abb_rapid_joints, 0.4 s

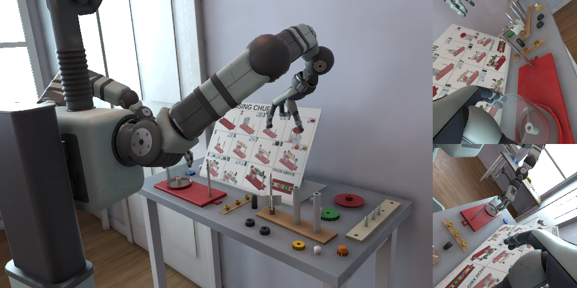R joints 161 53 22 82 70 -68 -146, 417 -380 239, 1 0 -100, 17 98 0, 81, tips 13 -11 103, 20 89 104, 5 90 105, -8 34 56. L joints 123 30 60 128 30 5 -59, 392 0 87, 2 -3 -100, -42 91 -3, 76, tips 13 4 104, 20 -85 105, 5 -83 105, -8 -36 47. Torso joints 680. Base. Camera -477 -715 469, 81 51 -27, 52 -85 -7
T_ROB_R: MoveAbsJ [161.4,53.4,22.5,82.4,70.3,-68.2,-145.9], vmax, fine, tool0;
T_ROB_R: g_MoveTo 80.6;
T_ROB_R: Set_thumb [12.6,-10.6,103.2];
T_ROB_R: Set_index [19.7,88.8,104.3];
T_ROB_R: Set_middle [5.4,89.6,105.3];
T_ROB_R: Set_ring [-8.3,34.0,56.5];
T_ROB_L: MoveAbsJ [123.4,30.5,59.8,128.0,29.8,5.1,-58.5], vmax, fine, tool0;
T_ROB_L: g_MoveTo 75.9;
T_ROB_L: Set_thumb [12.6,4.4,104.5];
T_ROB_L: Set_index [19.9,-85.0,105.0];
T_ROB_L: Set_middle [5.0,-83.2,105.3];
T_ROB_L: Set_ring [-8.3,-35.9,47.0];
Set_torso [680.1];
Set_base [0.0,0.0,0.0];

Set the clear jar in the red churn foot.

T_ROB_R: MoveAbsJ [161.8,52.3,19.7,83.8,69.9,-70.7,-150.9], vmax, fine, tool0;
T_ROB_R: g_MoveTo 59.4;
T_ROB_R: Set_thumb [12.8,4.1,104.2];
T_ROB_R: Set_index [19.6,71.0,105.4];
T_ROB_R: Set_middle [5.4,74.9,105.3];
T_ROB_R: Set_ring [-8.5,33.9,55.7];
T_ROB_L: MoveAbsJ [123.5,30.5,59.8,128.1,29.7,5.2,-58.5], vmax, fine, tool0;
T_ROB_L: g_MoveTo 78.3;
T_ROB_L: Set_thumb [12.5,5.7,104.4];
T_ROB_L: Set_index [20.1,-86.5,104.7];
T_ROB_L: Set_middle [4.9,-84.3,105.3];
T_ROB_L: Set_ring [-8.3,-35.4,47.4];
Set_base [-0.1,-0.1,0.0];
